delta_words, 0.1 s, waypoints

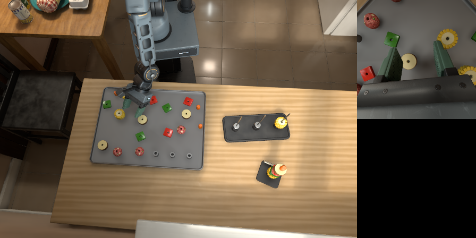R -225 931 392, -42 70 -57, -80 1 60, 55. Camera 1865, -3 94 35, 100 4 0

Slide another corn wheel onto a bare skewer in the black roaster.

R left 68 down 18 away 5 cw 7
